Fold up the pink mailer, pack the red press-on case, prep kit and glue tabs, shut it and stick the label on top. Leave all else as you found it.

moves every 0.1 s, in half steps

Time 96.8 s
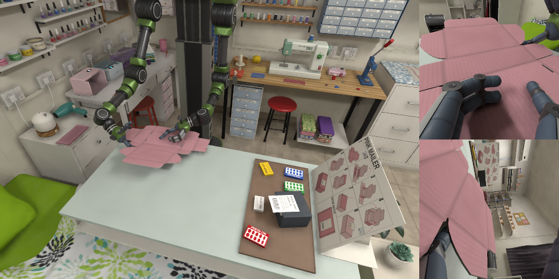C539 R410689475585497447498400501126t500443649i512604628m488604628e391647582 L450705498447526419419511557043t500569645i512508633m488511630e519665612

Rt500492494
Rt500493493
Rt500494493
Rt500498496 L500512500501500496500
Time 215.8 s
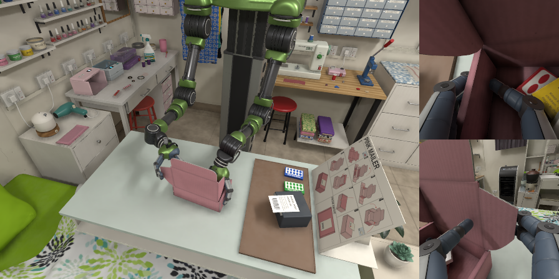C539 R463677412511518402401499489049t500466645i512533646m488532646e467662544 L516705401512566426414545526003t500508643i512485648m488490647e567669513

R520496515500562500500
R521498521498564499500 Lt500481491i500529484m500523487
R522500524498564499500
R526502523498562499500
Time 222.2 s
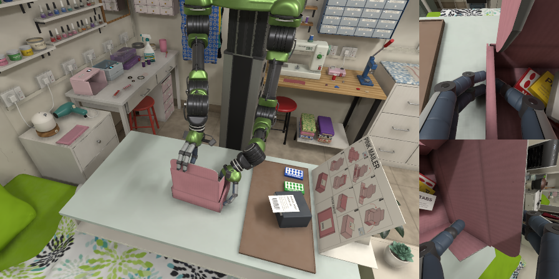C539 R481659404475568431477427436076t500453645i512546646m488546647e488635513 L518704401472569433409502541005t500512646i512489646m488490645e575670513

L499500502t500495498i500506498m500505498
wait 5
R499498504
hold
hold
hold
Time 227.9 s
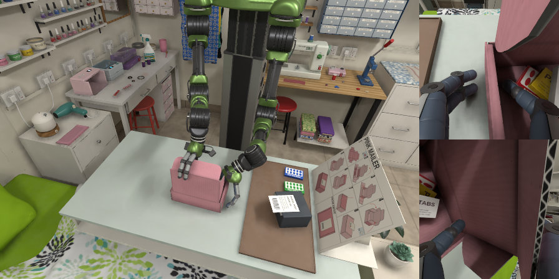C539 R481672404473558423480419445076t500453646i512546646m488547647e488645521 L517705401470568434409500542047t500533645i512469647m488470645e575670513

Lt500509500m500471499
Lm500480499
hold
Lm500496500
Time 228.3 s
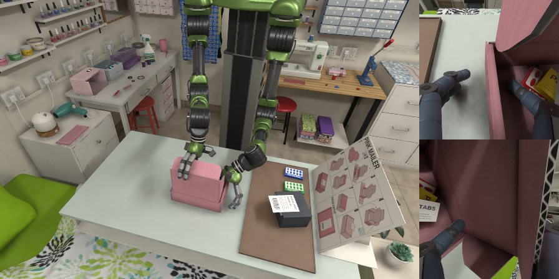C539 R481672404473558423480419445076t500453646i512546646m488547647e488645521 L517705400470568434409500542066t500538645i512463646m488448644e575670513

Lt500502500m500501501
R499500502500498500500 L503480516500496500500t500502501m500504502
R500500500497496501500 L509448537500488500500m500507502
R498502499497492501500 L517418558500484500500t500500501m500510501
R498502499495492503500 L527404574500486500500t500499500m500510501
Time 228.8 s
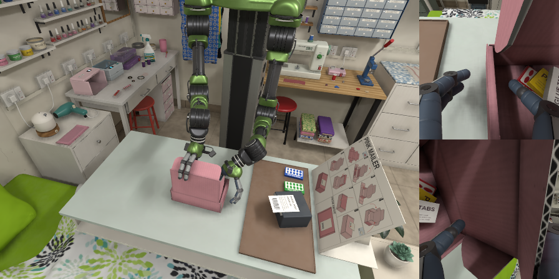C539 R481672403475558422481418445076t500453646i512546646m488547647e488646521 L519699405473569432407500537064t500540646i512463646m488454646e577671518

R501506504491492503500i500501500 L536412572497490497500m500508500
R502510513482494505500 L543426562491496489500
R506514527477496507500 L542444545479512481500
R510516541477498507500 L531456527464536474500
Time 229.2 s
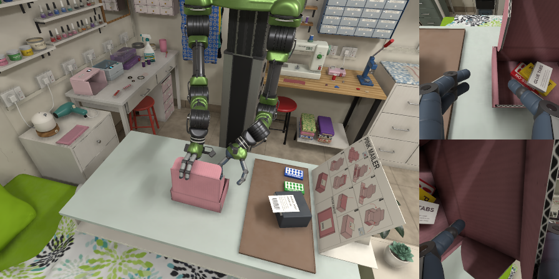C539 R482674405476550417486414452077t500453646i512546646m488547647e488651527 L526685416478566428406507534060t500539646i512463646m488461646e580674528

R513518550481500507500m500499500 L520466515453556470500
R517520554486500504500 L511470506446568470500
R516524555 L505474504446572470500
R516526555500500500500 L502474501446572470500
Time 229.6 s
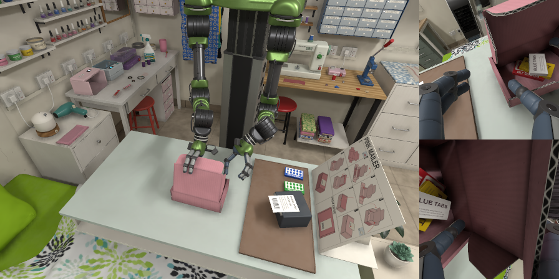C539 R484676413475542413488409460078t500453646i512548646m488548646e489659538 L528680417461549422427536559060t500539646i512463646m488462646e581674530

R514528555507500498500 L501472498446572470500
R515530553514500496500i500498501 L499472497446572472500
R512526542514500496500i500497501m500497501 L499472496444572472500
R507518525 L497472497445574470500
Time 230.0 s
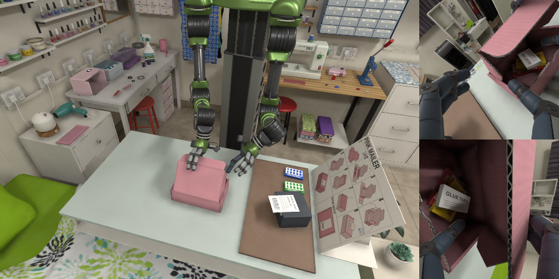C539 R487681421476547415487412455078t500453646i512549647m488548646e489663544 L528675417436534431464566566060t500539646i512463646m488462646e582673524

Ri500496501m500496501 L497472497445572470500
Ri500496500 L495470496446572470500
R499502504i500496500m500496500 L493472496446572470500
Rm500496500 L491470495446572470500
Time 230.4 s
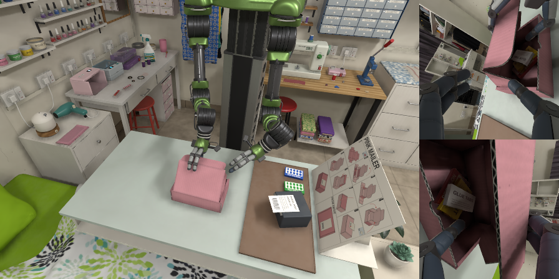C539 R487682423476548416487412454077t500453646i512547647m488547647e489663544 L527670416416528453503588547060t500539646i512463646m488462646e581671514

Ri500496500 L489470496447572468500
L487470496447572468500
L484472497447572468500
Ri500497499m500497499 L482472496448574467500
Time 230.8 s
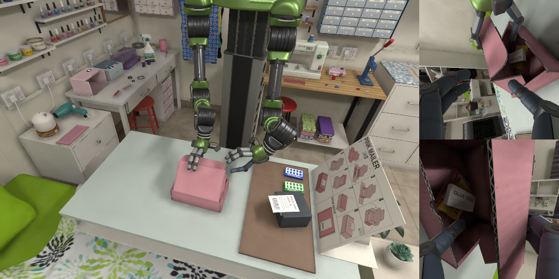C539 R487682423476548416487412454076t500453646i512546647m488546647e489663545 L525666416408534482533594510060t500539646i512463646m488462646e580666502

L480474498450574467500
L478476497450574465500
L475478498453574464500
Ri500498500 L471480499456574461500
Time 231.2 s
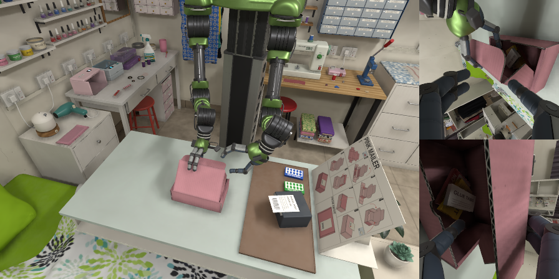C539 R487682423476548416487412453076t500453646i512546646m488546646e489663544 L521662415415551510545582465060t500539646i512463646m488462646e575659491

L466484500458574459500
L466488500458574459500
L464492501461574458500
Rm500498501 L464494501461574458500
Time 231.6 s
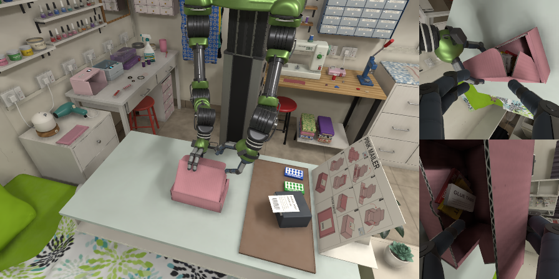C539 R487682423476548416487413453076t500453646i512546646m488546646e489663544 L516661415439574527538558428060t500539646i512463646m488462646e566652484

Ri500499501 L464496501463572459500
Rm500499501 L464498501465570459500
L464502501464568461500
L465506504466566462500
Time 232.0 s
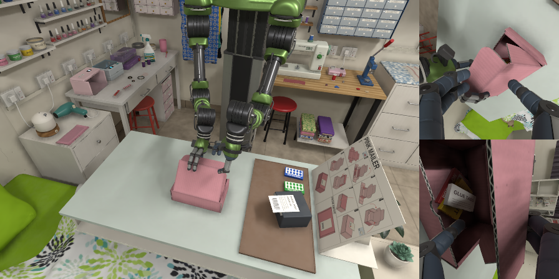C539 R487682423476548416487413453076t500453646i512546647m488546647e489663544 L511661415471591529514534407060t500539646i512463646m488462646e556648483

Rm500498500 L466510502468564462500
L468512502472562464500
Ri500498500 L474512502477550472500
L484508503
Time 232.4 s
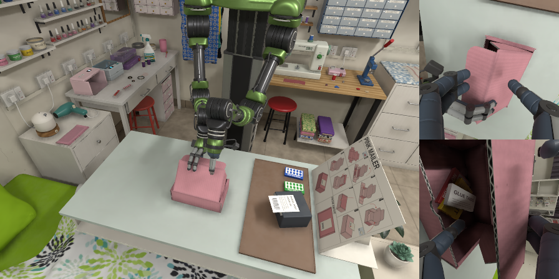C539 R487682423476549416487413453076t500453646i512547647m488546647e489663544 L506663414501598518484518403060t500539646i512463646m488462646e549647486

Rt500499500 L495502503494512494500
hold
Rm500498499 L501498503
hold
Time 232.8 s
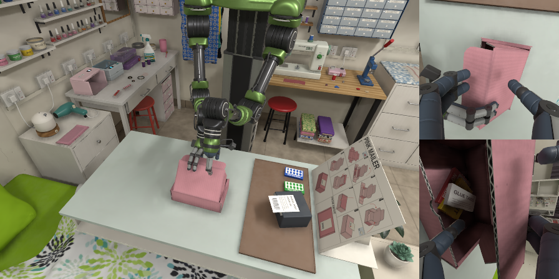C539 R487682423476549416487413453076t500453646i512546647m488546646e489663544 L505664415504599515479516403060t500539646i512463646m488462646e548648487

Ri500498499
hold
hold
L501498503
Rt500499499i500498500
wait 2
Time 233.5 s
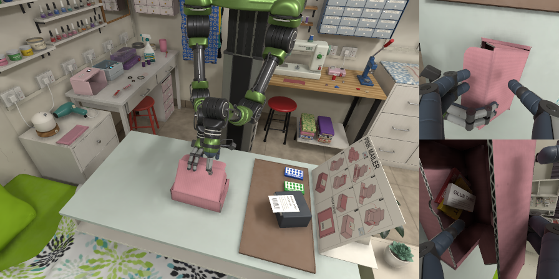C539 R487682423476549416487413453076t500453645i512546646m488546646e489663544 L506664415504599515479516403060t500539646i512463646m488462646e548648487

Rm500499501
Ri500498501
Rt500499501 L501500503
Ri500498501 L501516503498502499500
L501532503
L501542504
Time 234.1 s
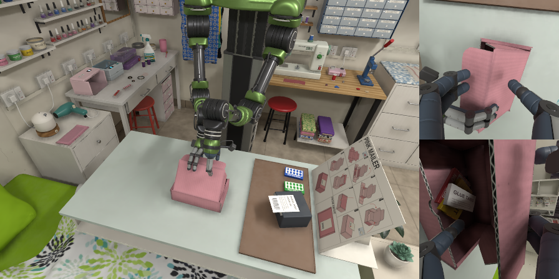C539 R487682423476549416487413453077t500452646i512546647m488546647e489663544 L506666415504599514479515403060t500539646i512463646m488462646e549649488

R501496503i500498500 L501542504
R501482503 L499540502
R501468504m500499500 L499536502
R504460514t500501500i500501500m500501500 L501526503
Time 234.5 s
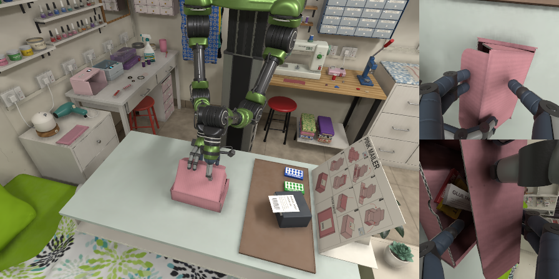C539 R487680423476549416487413453076t500452646i512545647m488545647e489663544 L506673415505599515479515404060t500539646i512462646m488462646e550651490

R507466530
R508480555 Lm500501501
R504492575 L499500502m500502501
R490502589
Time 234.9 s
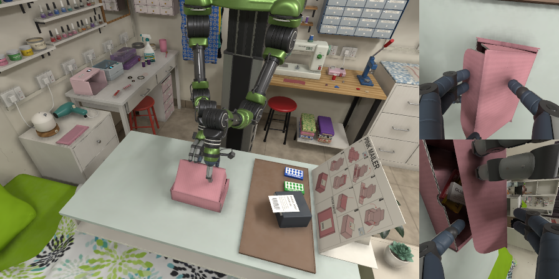C539 R488676431476549416487413453076t500453646i512546647m488546647e489666549 L506675415505599515479515404060t500539646i512462646m488461647e550651490

R481508593
R480506569
Lm500503500
R496500511
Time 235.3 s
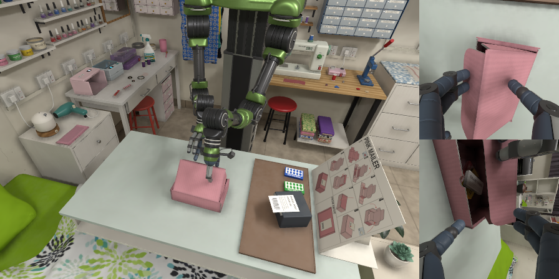C539 R485677443476548416487413453076t500453646i512546647m488546647e488670560 L506675415505599514479515404060t500539646i512462646m488462647e550651490

hold
hold
hold
hold
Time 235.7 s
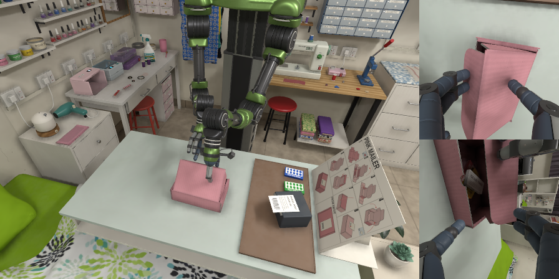C539 R485677443476549416487413453076t500453646i512546647m488546647e488670560 L506675415505599514478515404060t500539646i512462646m488462647e550651490

R479492500507522473500t500504500i500497500m500497500 L503504505489500503500t500496499i500504500m500501499
R456486499513544445500t500511500i500489500m500489500 L502510507479500506500t500495500i500505500
R440480498517560428500t500511500 L503514509472500508500t500495500i500505500
R436482496520564423500t500512500i500488500m500488500 L503516511472500510500t500495500i500499500
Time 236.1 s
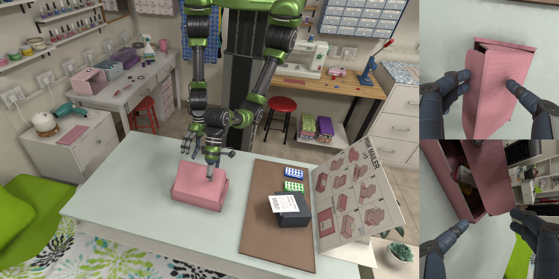C539 R480676443473559424457422454060t500461646i512538647m488539647e485668554 L506676415502600506478506403054t500535646i512464646m488462646e552655495

R437484495520564423500t500512500i500488500m500488500 L503518511470500509500t500498500i500502500m500502501
R438486491522564423500t500512500i500487500m500487500 L503518509470500509500t500495499i500504500m500504500
R442488486522564423500t500513499i500487499m500487499 L501518509470502509500t500495499i500506500m500506500
R445490480522564423500t500513499i500487499m500487499 L501518509470500509500i500506500
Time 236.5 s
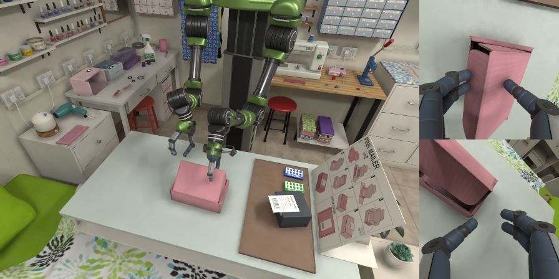C539 R469674441480579443414458472033t500475646i512524647m488525647e477663544 L506679416497599488478488403049t500531645i512466647m488464646e557662504

R450494473522564423500t500503499i500497499m500497499 L503520511472500508500t500496499i500506499m500505500
R451498470522564423500t500511496i500491497m500491497 L503522511472500508500t500496499m500505500
R455500465522566423500t500504500i500496500m500496500 L504524514474500509500t500496500
R459502464521566427500t500502501i500497501m500497501 L506526514477500507500t500496500i500504500
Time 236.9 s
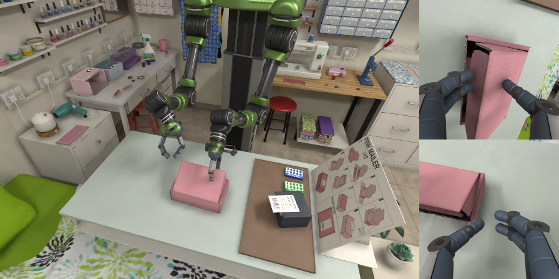C539 R461674436500591459400503507013t500486643i512515645m488516645e467657537 L506682417492596473479471406044t500529645i512469646m488467646e562667513

R473500473514548448500t500500502i500498501m500498501 L505528516479500506500
Rt500504499i500497499m500496499 L505528516484500505500t500496499m500504500
Rt500516493i500488495m500488495 L504522514
Rt500504499i500497499m500497499
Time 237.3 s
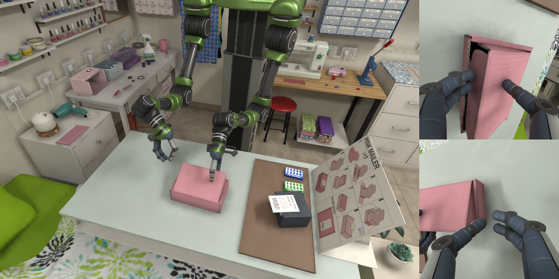C539 R458674433514592464407525528004t500490643i512511645m488511645e463654535 L507686419489592463480461410044t500529645i512469647m488468647e567671520

Rt500508497i500493498m500493498 L501504504498500499500
R499500502t500491504i500505503m500505503 Lm500503499
L501502503
hold
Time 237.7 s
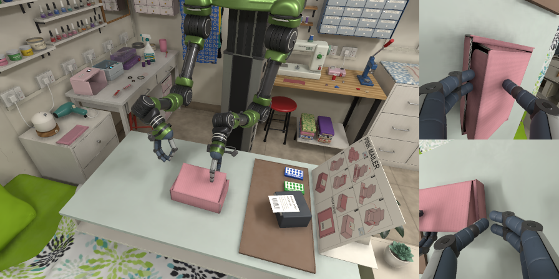C539 R458675433513592464407524528004t500489644i512510646m488510646e463654535 L507687420489592462480460410044t500529645i512470647m488468646e567671521

Ri500503501m500503501 L499500502504500499500t500497500i500501500m500502500
L498498499509502499500t500500501i500501500m500500501
L499496497514502496500t500502500i500498500m500498500
L497496497516502495500t500503500i500497500m500497500
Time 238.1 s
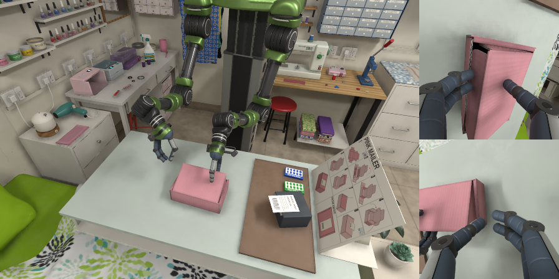C539 R458674433513592464407524528010t500486645i512513646m488513646e463655535 L507686420490593466479464409047t500531646i512468647m488466647e566670519

L498498499514502496500t500504500i500496500m500497500
L499500502512502495500t500509500i500493500m500493500
L502500507509502497500t500513500i500492500m500493500
L503502509509500497500t500513500
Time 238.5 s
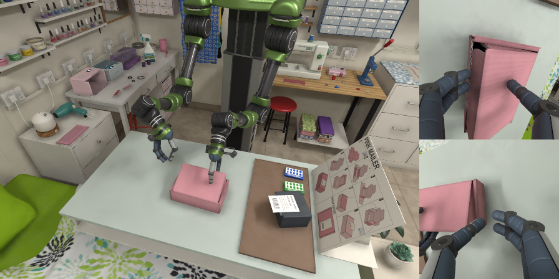C539 R457675433513592464407524528010t500486645i512513646m488513646e463655535 L507687420492596473478472407061t500539645i512462647m488460647e564669516

L503504511509500499500
L503508511507500498500t500502500i500498500m500499500
L503512511507500498500t500499500
L505516512t500497500
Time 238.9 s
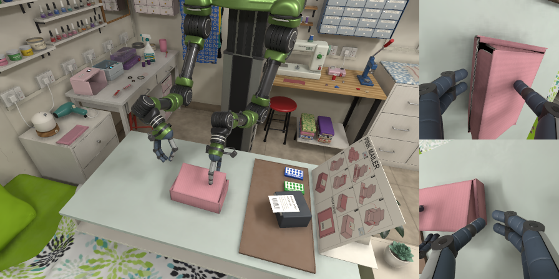C539 R458675433513592464407524528010t500486645i512513646m488513646e463655535 L507688421493597477477476406073t500548645i512459647m488458647e564669515

L505520512505500497500t500495500
L505524512504500499500t500494500
L503526511
L503528511t500494501
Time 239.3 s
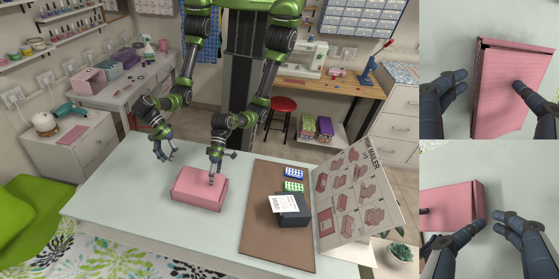C539 R458675433513592464407524528010t500486645i512513646m488513646e463655535 L508691423493598479477478405070t500546645i512458647m488458647e565669516

L501524509
L502516507
Lt500495500
hold
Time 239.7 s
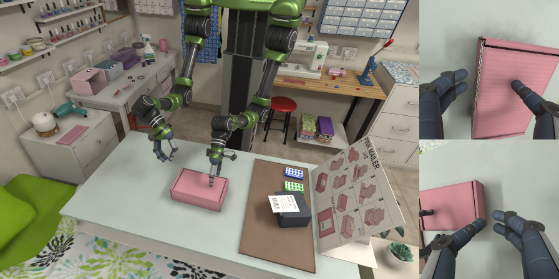C539 R458675433513592464407524528010t500486645i512513646m488513646e463655535 L508693424493598479477478405068t500544646i512458647m488458647e565670518

hold
L503482503t500491500i500508500m500508500
L506460502502498501500t500488500i500512500m500512500
L511446497495484515500t500488500i500512500m500512500
L521446494488466530500t500488500i500512500m500512500
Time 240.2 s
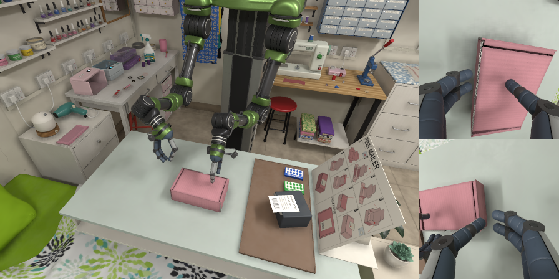C539 R458675433513592464407524528010t500486645i512513646m488513646e463655535 L508689423492597479480478405048t500533646i512468647m488468647e565669517

L532458493481448546500t500488500i500512500m500512500
L539466489475436557500t500492498i500506499m500506499
L540476486472430562500t500497500i500503500m500503500
L542480482469428566500t500494499i500505499m500505499
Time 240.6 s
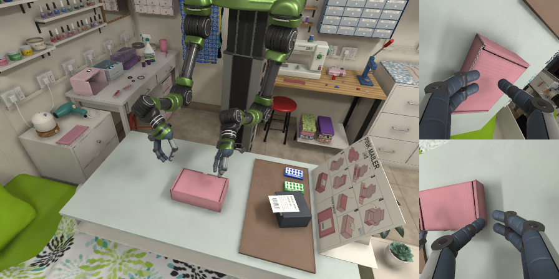C539 R458675433513592464407524528010t500486645i512513646m488513646e463655535 L514682421474588461522466409028t500522645i512477646m488477646e571672524

L540484481465426569500t500485495i500512497m500512497
L538486479465422571500t500497499i500503499m500503499
L538486479464420573500t500504502i500499501m500499501
L540488475462416574500t500508503
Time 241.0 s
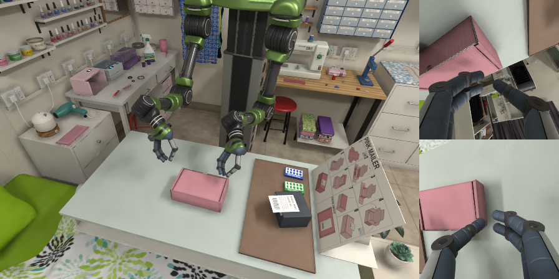C539 R458675433513592464407524528010t500486645i512513646m488513646e463654535 L520680417467564431572470437017t500516644i512483645m488482645e576674532

L538488474461416576500
L538488472459414577500
L536486472459414577500
L537486470459414575500
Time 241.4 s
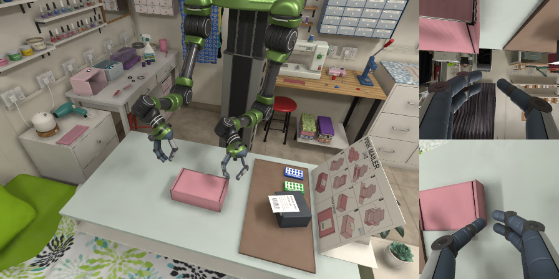C539 R458675433513592464407524528010t500486645i512513646m488513646e463654535 L527677411486534407599501486023t500521645i512481647m488480647e573673530

L536488472460416573500
L534490471460420571500
L534492471462422568500
L532492470462424566500
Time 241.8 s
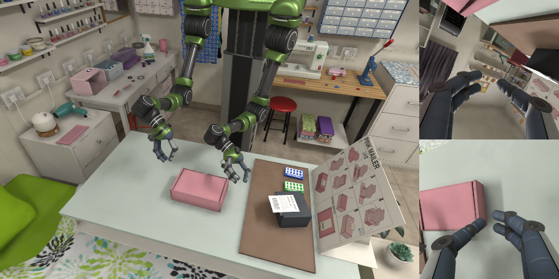C539 R458675433513592464407524528010t500486645i512513646m488513646e463655535 L534675406524512404586544527023t500521645i512481647m488480647e563669519

L532496470459424563500
L532500470456424559500
L535504469453422556500
L536506465451420556500
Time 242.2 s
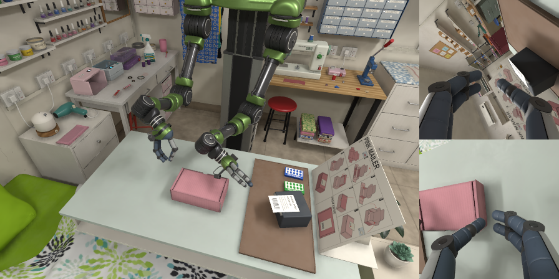C539 R458675433513592464407524528010t500486645i512513646m488513646e463655535 L540675401562505421547578542023t500521645i512481647m488480647e553661504

L539508464446416556500
L539508462444414558500
L541510463442412557500
L541510465445418554500
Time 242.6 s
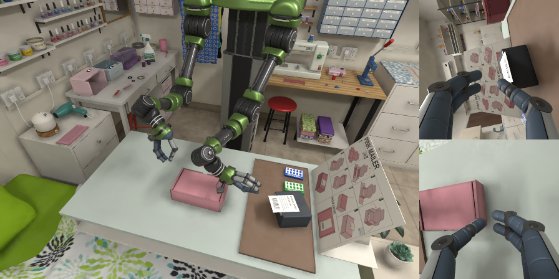C539 R457675433513592464407524528010t500486645i512513646m488513646e463655535 L547677394590510459500597524023t500521645i512481647m488480647e545644485

L530506478460442540500
L517502493478470522500
L506500502493490508500
hold
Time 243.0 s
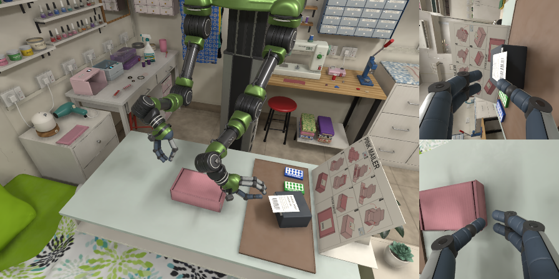C539 R458675433513592464407524528010t500486645i512513646m488513646e463655535 L551679392596521480480598504023t500521645i512481647m488480647e545635476

hold
hold
hold
L507518504
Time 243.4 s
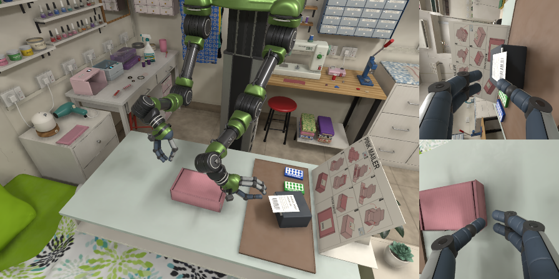C539 R458675433513592464407524528010t500486645i512513646m488513646e463655535 L551679392596521480480598504023t500521645i512481647m488480647e545634476

L511538504
L518550504500502500500
L521546500
L527534500
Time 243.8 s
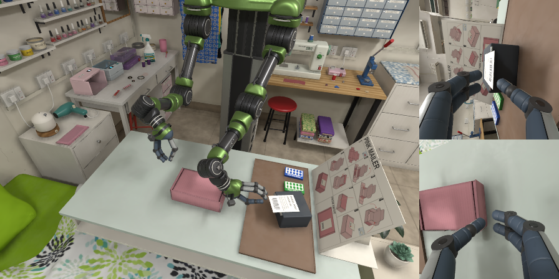C539 R458675433513592464407524528010t500486645i512513646m488513646e463655535 L554687391596520480480598504023t500521645i512481647m488480647e545633474

L532522498
L534510498
L536504499
L534500498
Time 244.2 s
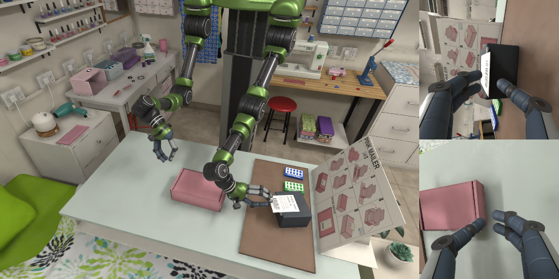C539 R458675433513592464407524528010t500486645i512513646m488513646e463655535 L559689390596521480480598504023t500521645i512481647m488480647e548635475

L532498498
L523496499
hold
hold
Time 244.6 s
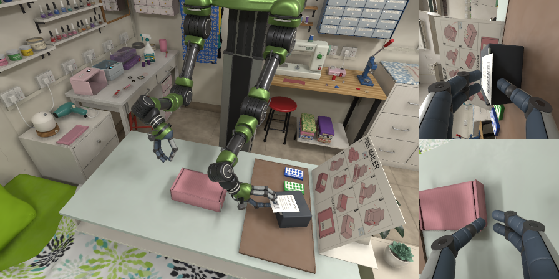C539 R458675433513592464407524528010t500486645i512513646m488513646e463655535 L563689390596521480480598504023t500521645i512481647m488480647e551638476

L501498503
hold
hold
hold
Lt500495500i500505500m500505500
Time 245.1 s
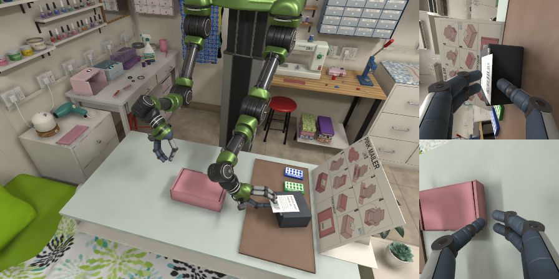C539 R458675433513592464407524528010t500486645i512513646m488513646e463655535 L563689390596521480480598504023t500521645i512481647m488480647e551638475

hold
Lt500495500i500505500m500506500
Lt500495500i500506500m500506500
Lt500495500i500505500m500506500
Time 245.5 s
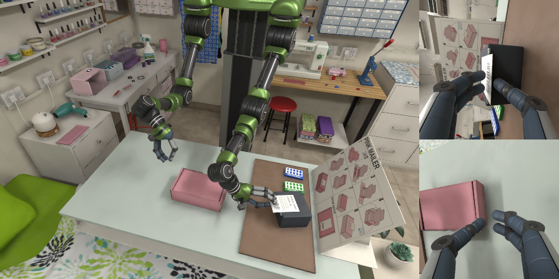C539 R458675433513592464407524528010t500486645i512513646m488513646e463655535 L563689390596521480480598504010t500514645i512487647m488487647e551638475

Lt500495500i500506500m500506500
Lt500495500i500506500m500506500
Lt500495500i500506500m500506500
Lt500495500i500505500
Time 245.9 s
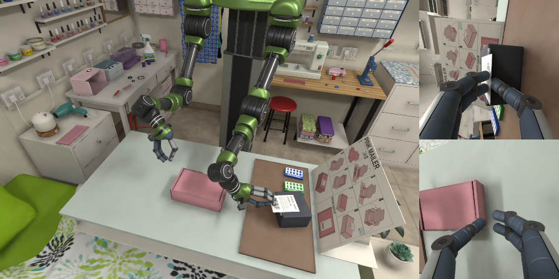C539 R458675433513592464407524528010t500486645i512513646m488513646e463655535 L563689390596521480480598504000t500509646i512493647m488493647e551638475

Lt500498499i500502499m500502499
Lt500496497i500504497m500504497
Lt500494497i500505497m500506497
Lt500494497m500505498
